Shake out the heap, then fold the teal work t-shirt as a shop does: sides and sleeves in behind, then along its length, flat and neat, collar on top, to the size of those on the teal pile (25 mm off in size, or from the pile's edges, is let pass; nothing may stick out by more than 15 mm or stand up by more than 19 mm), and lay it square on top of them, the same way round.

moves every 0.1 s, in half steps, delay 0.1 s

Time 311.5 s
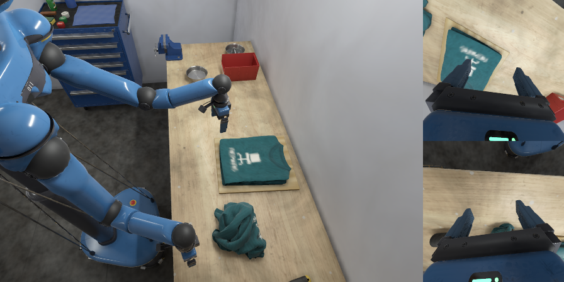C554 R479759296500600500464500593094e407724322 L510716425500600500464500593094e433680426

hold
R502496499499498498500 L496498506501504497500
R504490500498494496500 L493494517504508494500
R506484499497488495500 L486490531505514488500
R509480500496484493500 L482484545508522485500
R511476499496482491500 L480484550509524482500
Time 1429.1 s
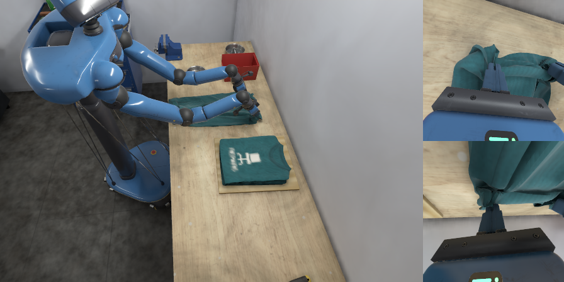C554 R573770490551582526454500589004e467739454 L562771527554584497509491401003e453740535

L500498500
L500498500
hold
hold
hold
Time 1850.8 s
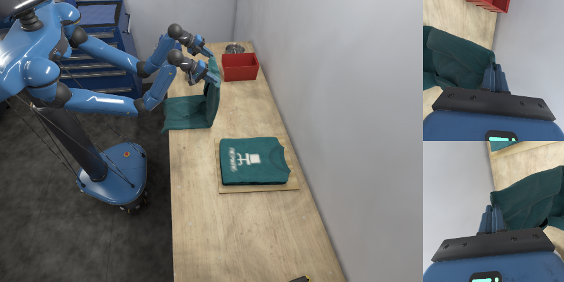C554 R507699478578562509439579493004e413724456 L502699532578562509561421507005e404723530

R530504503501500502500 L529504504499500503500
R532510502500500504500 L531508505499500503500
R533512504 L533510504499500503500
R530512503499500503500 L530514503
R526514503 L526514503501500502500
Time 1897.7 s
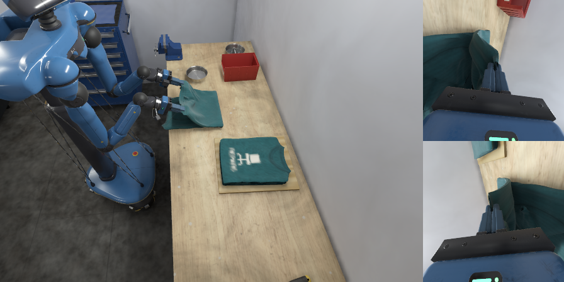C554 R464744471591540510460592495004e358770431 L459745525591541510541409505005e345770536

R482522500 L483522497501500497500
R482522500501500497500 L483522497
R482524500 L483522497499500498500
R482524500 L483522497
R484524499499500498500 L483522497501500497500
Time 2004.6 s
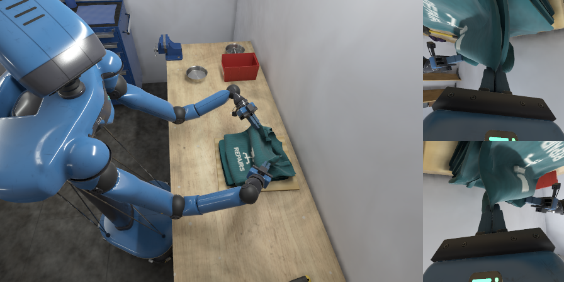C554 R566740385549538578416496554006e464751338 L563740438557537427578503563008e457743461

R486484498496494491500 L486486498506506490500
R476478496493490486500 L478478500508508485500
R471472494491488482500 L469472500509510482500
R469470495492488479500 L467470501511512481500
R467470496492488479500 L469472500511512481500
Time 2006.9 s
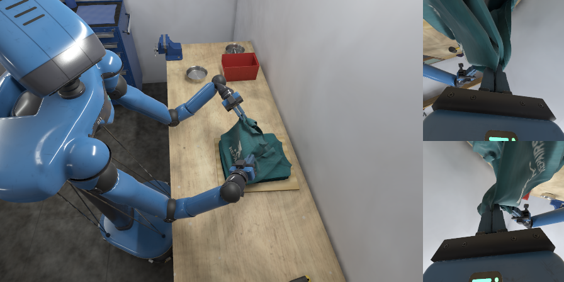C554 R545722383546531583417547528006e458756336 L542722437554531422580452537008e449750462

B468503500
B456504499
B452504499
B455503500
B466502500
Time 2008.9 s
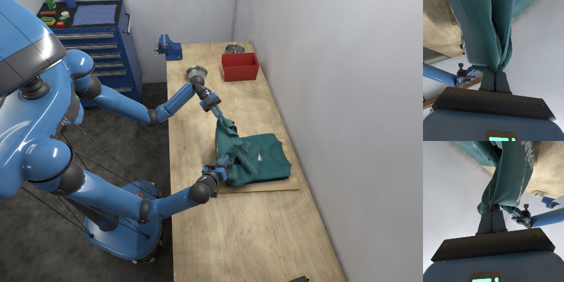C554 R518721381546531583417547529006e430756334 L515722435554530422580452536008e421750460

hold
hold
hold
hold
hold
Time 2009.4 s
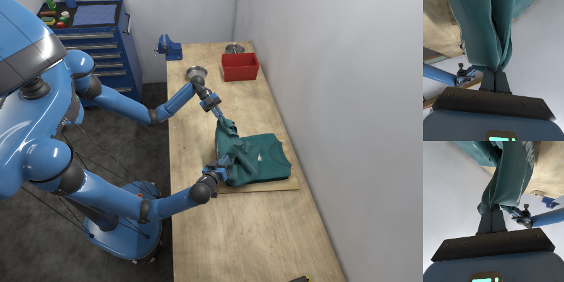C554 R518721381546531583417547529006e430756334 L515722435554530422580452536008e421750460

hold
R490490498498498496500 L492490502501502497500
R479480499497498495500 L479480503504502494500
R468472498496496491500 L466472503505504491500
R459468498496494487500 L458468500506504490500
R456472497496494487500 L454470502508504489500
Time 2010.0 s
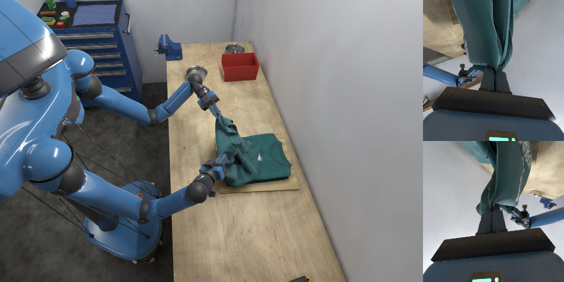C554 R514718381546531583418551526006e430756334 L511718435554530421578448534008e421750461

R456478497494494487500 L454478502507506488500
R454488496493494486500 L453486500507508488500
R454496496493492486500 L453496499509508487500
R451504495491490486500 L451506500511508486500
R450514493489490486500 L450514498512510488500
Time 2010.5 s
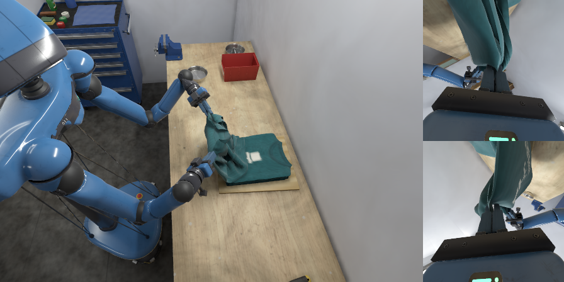C554 R502713381545529585424563518006e425759333 L499713435553529420573437526008e416754461

R449520491489490486500 L450518498514512487500
R450524493489488486500 L451524500514512487500
R455528495489488486500 L455528500512512488500
R457530494489490486500 L457530499512512488500
R460532495489490486500 L460532500514512487500
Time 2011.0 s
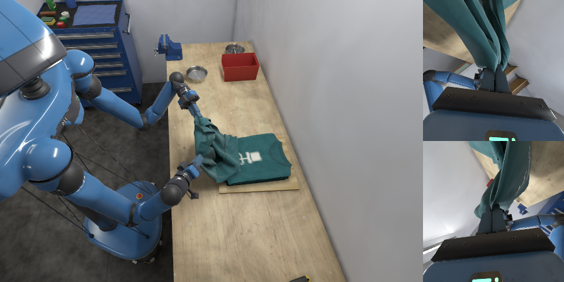C554 R487720380540532586434575502006e413764333 L484720434548532419566425509008e405760459

R462536496489488487500 L462536501513512489500
R464540495488488488500 L462540501513512489500
R466542494488488488500 L465542501512512488500
R469544495489488487500 L467544501512512488500
R470546497489488487500 L469544500513512489500
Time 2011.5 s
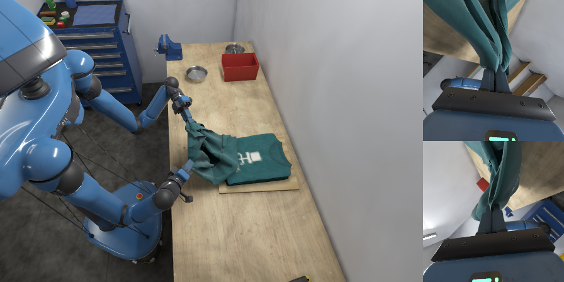C554 R478729379535536587443581489006e404767333 L475729433544536417557418495008e398763456

R470544497489488487500 L470546501513512489500
R471544496489488487500 L470546503513512489500
R471546496490488489500 L472546502513512489500
R473548495488488490500 L474546502511512490500
R476548496488488490500 L474546502511514490500
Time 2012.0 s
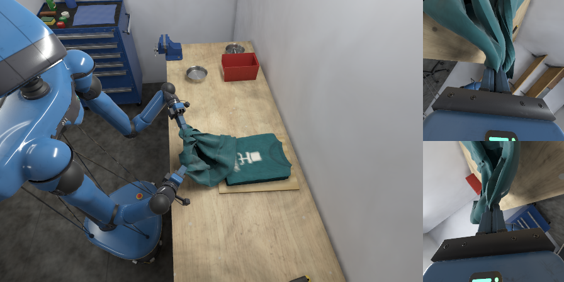C554 R470741379529540587455586476006e392769334 L467741433538540417547414480008e388767453

R476548496490488489500 L474548502511514490500
R476548496490488489500 L476550501512512492500
R479546497490488489500 L479548502512512492500
R483540497491490491500 L483540502510510493500
R489530496493494495500 L489530501508508494500
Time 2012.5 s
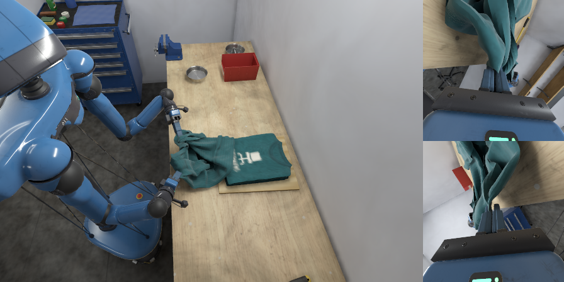C554 R463754378523545586468587463006e382770335 L461754433532545417536413467008e381768449

R495516498496496497500 L494516501
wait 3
R501500497
L501500502
R499502498 L501502502
R496508497497500499500 L499506503502500499500
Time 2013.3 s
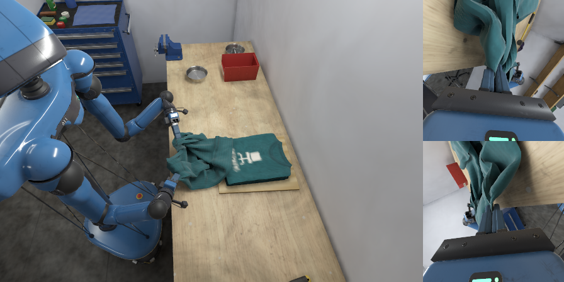C554 R462758378521547586472587459005e380770335 L459758432530547417532413463008e379769448

R496510497 L496510502504502498500
R496510497497500499500 L495512503504502498500
R496512497496500497500 L495512503504500500500
R496512497496500497500 L495512503504500500500
R496512497497500499500 L496510502504502498500
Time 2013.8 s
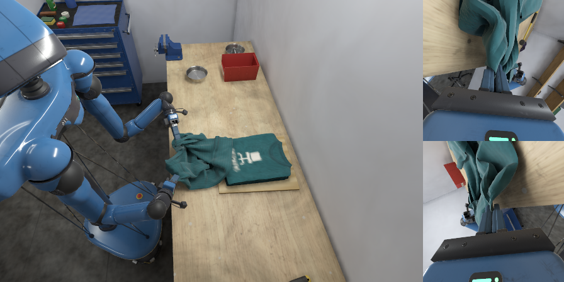C554 R461761378521548585475587457005e377770336 L458761433530549418530414460008e377769447

R496512495497498499500 L497510504504502498500
R496512495496498497500 L495512504
R495510498495500498500 L495512503504500498500
R495510498 L496512502504500498500
R496512497497500499500 L496512502504502498500
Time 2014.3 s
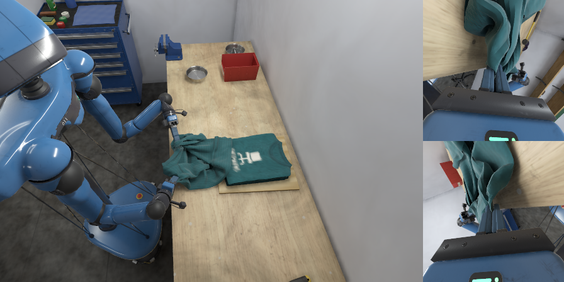C554 R459764378521550584477586454005e376770336 L457764433530550419528414457008e376769446

R496512497496498497500 L495512503504502500500
R496512497 L495512503504500500500
R496512497497500499500 L496512502504500498500
R496510497496500497490 L496510502504502498500
R496510497 L495510503504502498500
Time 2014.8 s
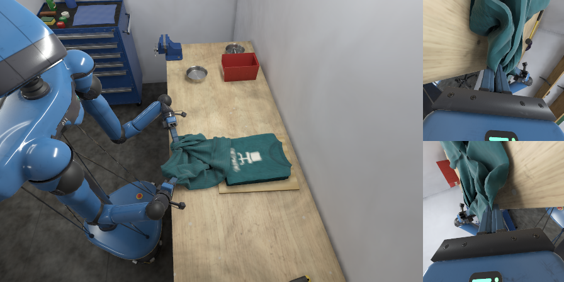C554 R458767377521552583479585452004e374769336 L455767433529552420525415454008e374769445

R496512497497500499500 L495512504504500498500
R496512497496498497500 L497512504504500498500
R496510497496498497500 L496512502504502500500
R495512498 L496512502504502500500
R495512498497500499500 L496512502504500498500
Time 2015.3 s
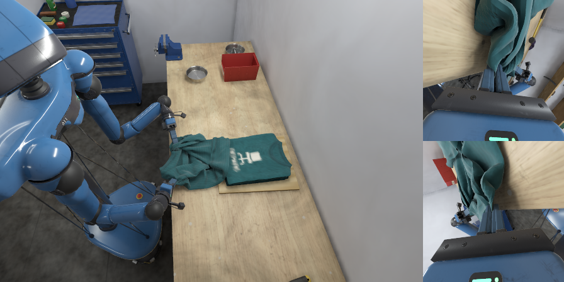C554 R457770377521553582482585450003e372769336 L454770433528554421523416451008e373770445

R496512497495498498500 L495512503504500498500
R496510497 L495512503504502498500
R496510497496500497500 L496512502504502498500
R496512497496500497500 L496512502
R495512498496498497500 L496510502504500498500
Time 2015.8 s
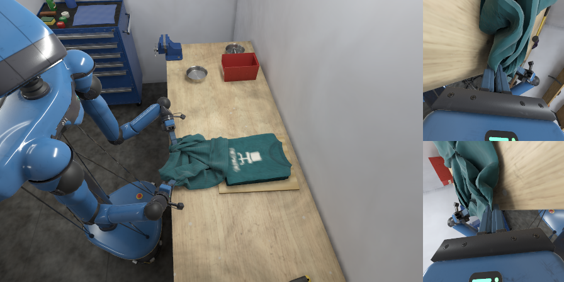C554 R456773377521555581484583447003e369769336 L453773433528555421520417449008e371770444

R495512498 L497510504504500498500
L497508504
L499504503
hold
hold
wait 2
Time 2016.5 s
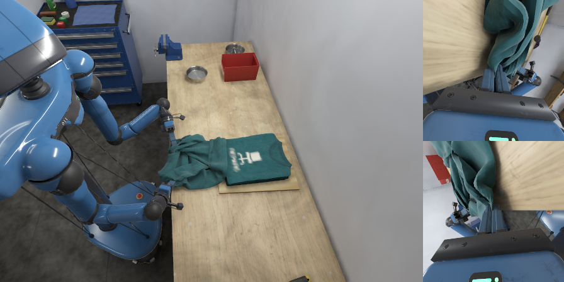C554 R455775377520556580486583446003e368769336 L452775433528556422519417447008e370770443

hold
R501500497500500500510 L502500504500500500505
R501500497500500500521 L502498504502500499517
R500500496
R500500496497500499500 L502498504
hold
L500500500
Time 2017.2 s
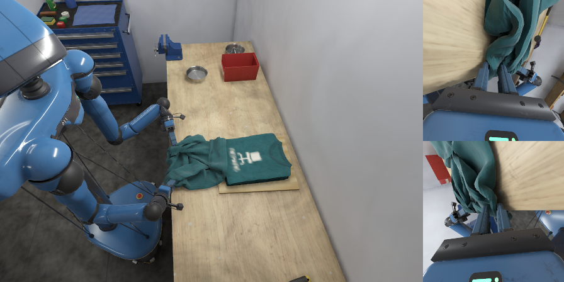C554 R455775376521556580487583445025e368769336 L452775434528556422519417447025e370770443

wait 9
R500498500
hold
hold
R500500500
hold
R501498493501504502500 L499498507498496501500
R501494479502510504500 L499494521497490504500
R502490468503518505503 L499490534498482505504
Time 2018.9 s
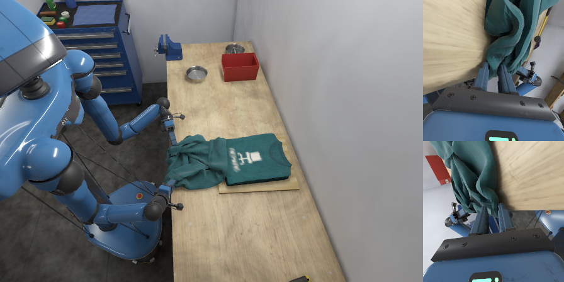C554 R455775376521556580485583446024e368769336 L452775434529556423520417447025e370770443

R505486460504526507500 L500486542496474506500
R507482463505530511506 L501484535494470510506
R507480479507530514500 L504482518491470513500
R511478490508528516503 L509480505492470515503
R515478495508528516500 L512478503490472516500
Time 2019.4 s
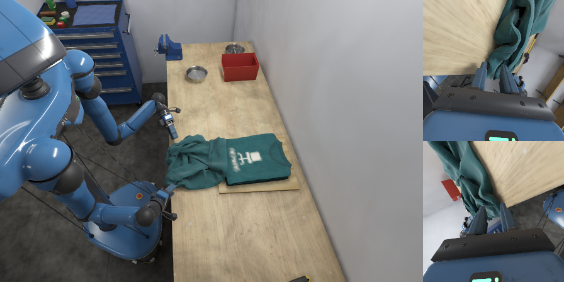C554 R457771367535555576466583455030e364768339 L453771443542555428538417459031e368770442

R518478496508528516500 L517476503490472516500
R519476498508528516500 L521474503490472516500
R523474498508528516505 L522474505489472514505
R528472498510528515500 L525474506489472514500
R529472499510528515500 L527474505490472516500
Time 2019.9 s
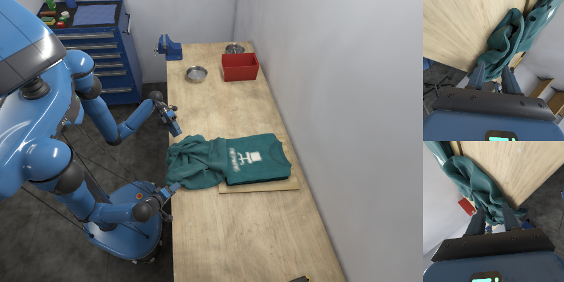C554 R462763366546556568441577476038e367768338 L458763444554556437561422483039e369770443

R529472499509528518500 L529472504490472516500
R530472499509528518505 L532472507490472516505
R533472499508528516500 L532472507490472516500
R533472499508528516503 L532470507489472514503
R533472499510528515500 L534470506489472514500
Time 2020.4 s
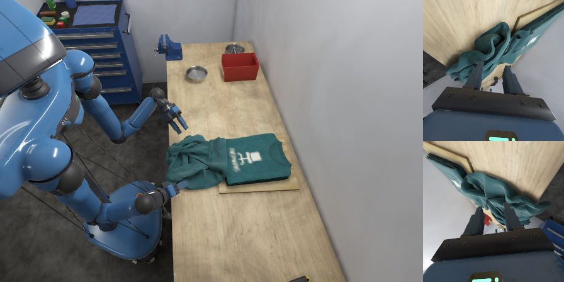C554 R470756366554559560427569498043e375769336 L466757445560559446573431505044e375769446

R534472501504524513505 L534472506495476513505
R535472503495518509500 L533472504503482510500
R538472504488512503506 L537472502512486505506
R541472507483510502500 L540472500517490503500
R544470512480508501506 L544470494519492502506
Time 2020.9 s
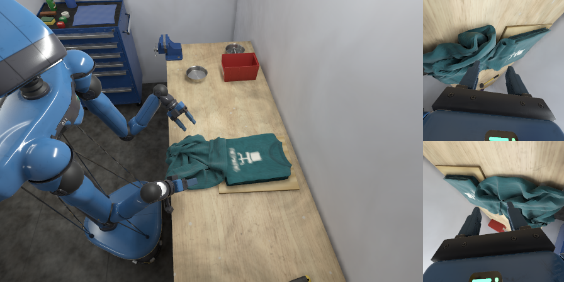C554 R480749366559564549422561513057e391769335 L475749446564565458576439521058e386768450

R545470516480508501500 L548470488519492502500
R549468518482508500506 L550468484519490502506
R553468521481508498500 L552468484521492501500
R554468525479508499506 L557466481521492501506
R558466527480506501500 L558466478519492502500
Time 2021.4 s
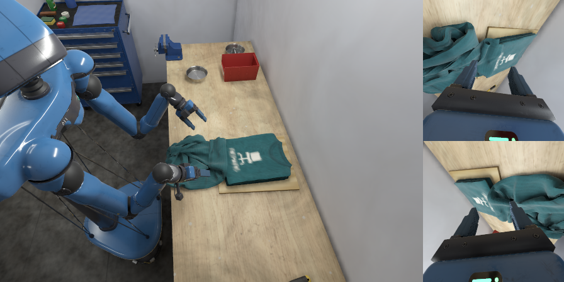C554 R493740371562572531423563508069e413764342 L489740443565572476576437516070e404762449

R559464529480506501506 L561466475519492502506
R561464530479508499500 L563464474521492501500
R556468528482508500503 L556466477518492500503
R542474522487506500500 L543474483513494500500
R524484513 L528484489509496500500
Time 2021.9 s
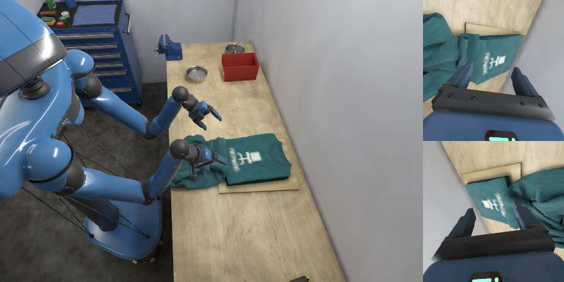C554 R510731379563577513423563501084e431753355 L506731437564576494576436510085e422752441

R509492505497500499500
R500498500499500498500
hold
hold
B496500500
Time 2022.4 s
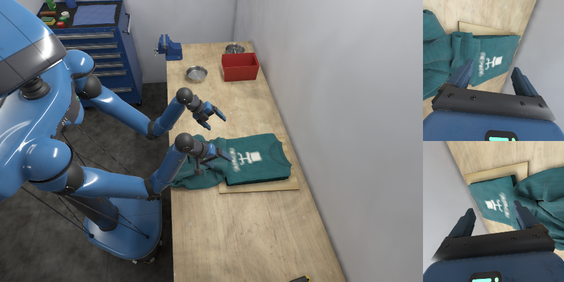C554 R513729380564576510423564500084e434750357 L509729435564576499576436509085e425749439

B486502500
B473504500
L489492501 B460505500
B450506500
B443507500
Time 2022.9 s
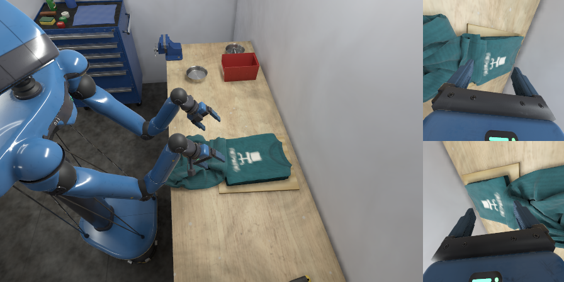C554 R503730380563577510423564500084e423750357 L500730436564577498577436509085e414749439

R496496500 B442507499
B444506499
B450506500
B459505500
B471504500
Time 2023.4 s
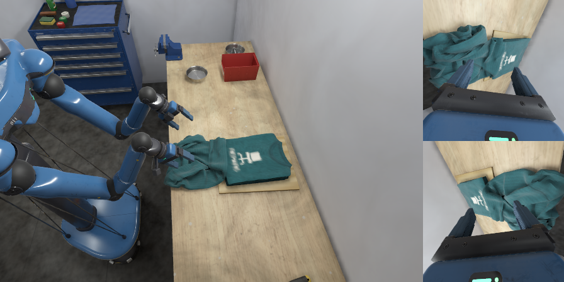C554 R471729380564576510423564500084e392750357 L467729435565576498576436509085e383749438

B485502500
hold
hold
hold
hold
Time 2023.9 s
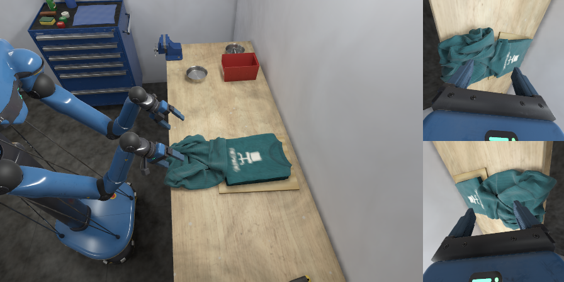C554 R463729380564576510423564500084e384750356 L460729435565576498576436509085e375749438

hold
hold
hold
hold
hold
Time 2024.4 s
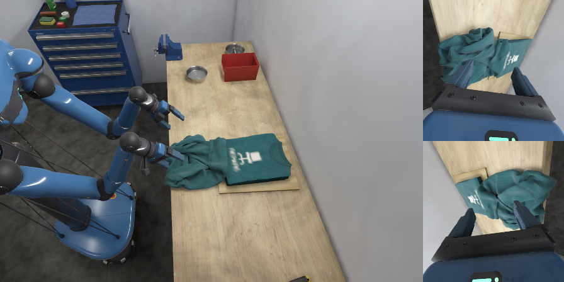C554 R463729380564576510423564500084e384750356 L459729435565576498576436509085e375749438

R498500501 L497500499
R489506501499500494500 L488506497502500495500
R480516501499498489500 L477516494504498489500
R470528501498498483500 L466530490506496484500
R463536502496498478497 L458538487506494479497
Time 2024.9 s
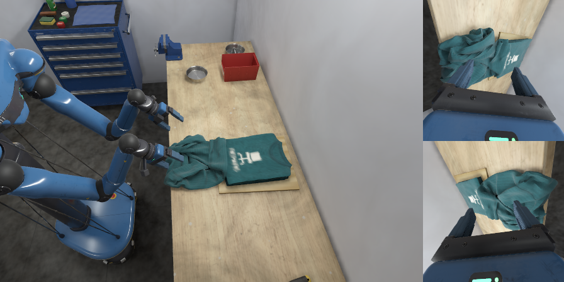C554 R461732380568573510427568499084e376756355 L457732434569573501573432509085e367755437

R461542501495498476500 L454542487506496477500
R461542501498496477500 L455544491508496476500
R462544499498496477500 L456544492506494477500
R461546497498498477500 L457544494506496477500
R460546495498498477500 L457546494505498478500
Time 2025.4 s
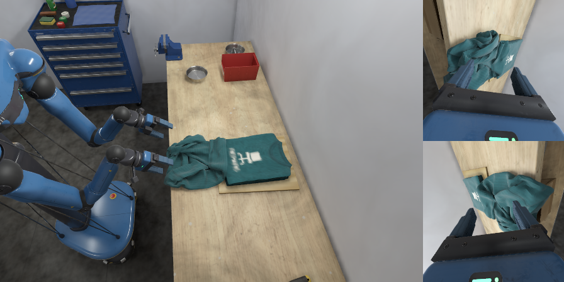C554 R451743380581558510442581495081e355766347 L446743431581558508558419507082e343766437

R460546495500500478500 L457548494503500479500
R459548493503500479500 L457548494503500479500
R458550492503500479500 L458548496503500479500
R460550491503500479500 L461550497503500479500
R463552492503500479500 L462552496503500479500
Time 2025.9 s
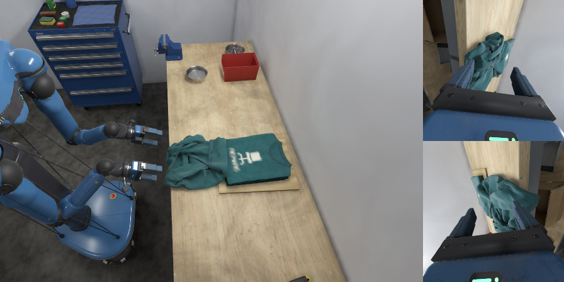C554 R440756378591540510460592496081e328770332 L434756430591540510539408504082e312770443

R466554494503500479500 L467554496503500479500
R471554496503500479500 L471554496503500479500
R475556499503500479500 L476556496503500479500
R478558500501500479500 L479556494501500479500
R483548502501498484500 L484548494500500482500
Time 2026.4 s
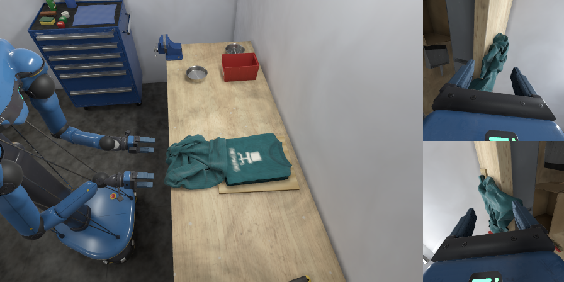C554 R430772377598518511482598498081e313766317 L424772429598518511518402501082e292765452

R490534503503498488500 L489534496501500488500
R496516502501500493500 L496516497501500493500
R498504501
R500500500
hold
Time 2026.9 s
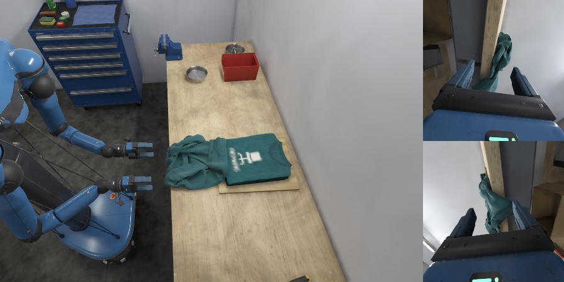C554 R428779377599510512490599499081e312766316 L423779428599510511510401501082e292765453

hold
hold
R500502500 L500500500500500500496
R500506500501500497500
R501508502500500496500 L501500497
R500508504500502496500 L503500496
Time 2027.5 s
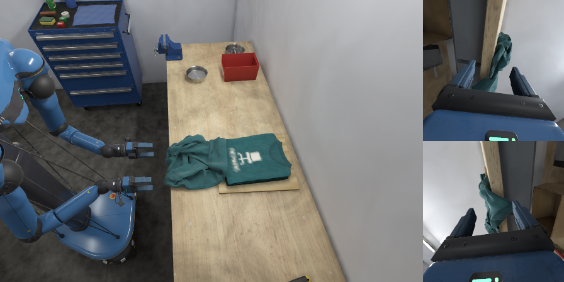C554 R428780377599509511491600499081e312766316 L423779428599510511510401501078e292765453

R500510504502500495497 L504500498500500500494
R501510502502500495500 L504500498
R501510502500500496500
R500508504500500496500 L501500497
R500508504500500496500 L503500496
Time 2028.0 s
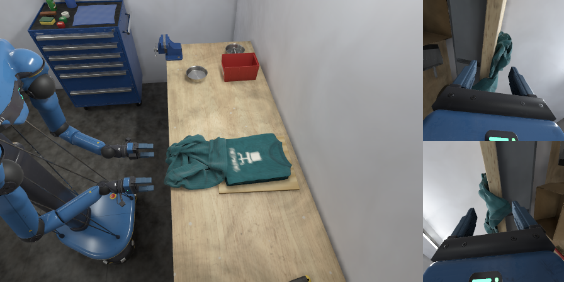C554 R428782378599504511496600500078e314766317 L423779427599510511510401501072e293765453

R501508502500500496500 L504500498
R501510502500500496500 L504502498
R499510503500500496500
R500510504502500495500 L504500498500500500495
R502508504502500495500
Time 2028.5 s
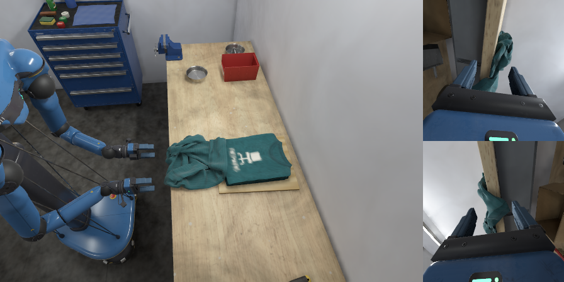C554 R429785379599499511501600500078e315767318 L424779426599510511510401501072e294766452

R502508504500500496500 L504500498
R502508504500500496500 L505500497
R500510504501500493500 L505498497
R502510504501500493500 L504498498
R501510502500500496500 L504500498
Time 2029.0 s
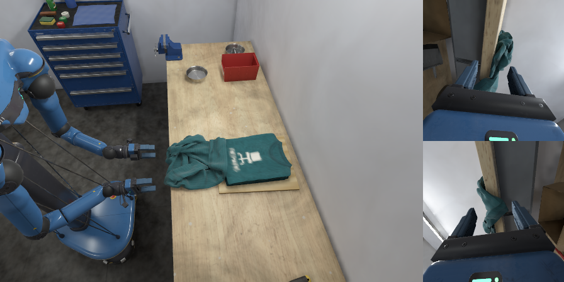C554 R429788380599494511506600501078e317767319 L426779426599510511510401501067e295766452

R502508504500500496500 L505500497498500501494
R502508504501500493500 L505500497
R502508504501500493500 L505502497
R502508504501500493500 L506502499
R503506505501500493500 L508500498
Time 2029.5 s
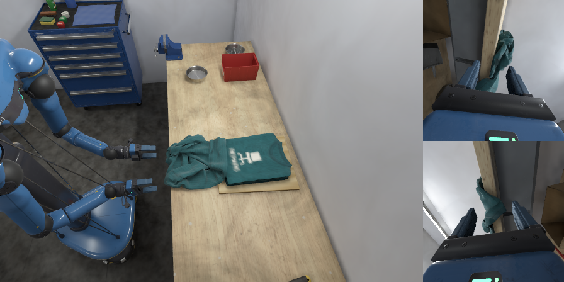C554 R429790381599488511512599501078e319768321 L427779425599510511510401502061e296766451

R503506505501500493500 L508500498
R503508505501500493497 L508500498500500500494
R504506505502500490500 L508500498
R504504505501500488500 L510500497
R504504505501500488500 L510500497
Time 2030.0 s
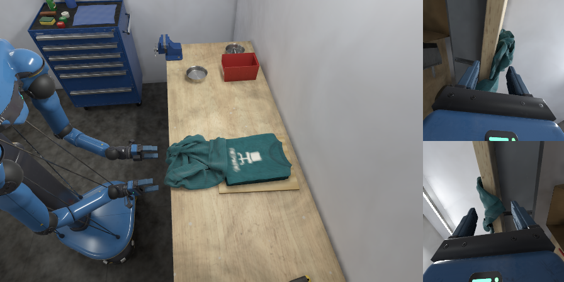C554 R430792383597479511520598503075e322769325 L429780425599511511510401502061e298767450

R507504505502500490500 L511502499501500502491
R508500507502500490500 L511502499
R507498505501500488500 L513500498
R507498505501502488500 L511500499
R509498505499502489500 L511500499500500500495
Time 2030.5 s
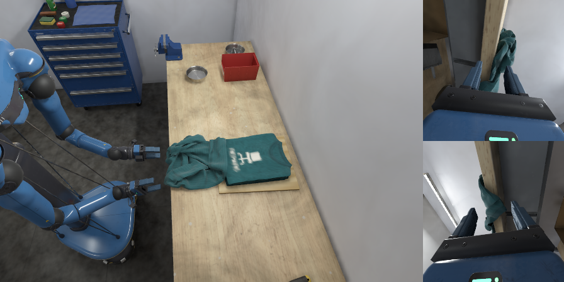C554 R432792384595469510531595504075e327769330 L433780424599511511511401501049e301768449

R509496505500500491500 L508500498
R510498502501500493500 L508500498
R511498504501500493500 L509500500
R509498505501500493500 L509500500
R509498505501500493500 L507502501
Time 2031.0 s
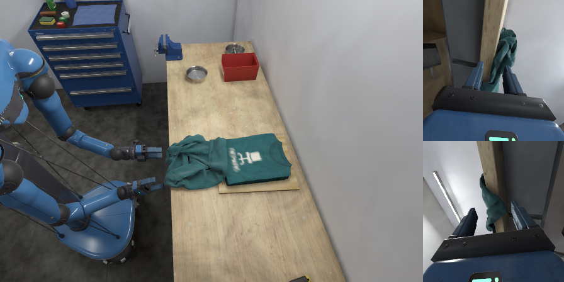C554 R435792385592461510538592504075e332770334 L435780424599511511511401501044e303768448

R511498504501500493500 L507502501500500500497
R510498502501500493500 L509500500
R510498502501500493500 L509498500
R510496502 L509500500
R510496502500500496500 L509500500
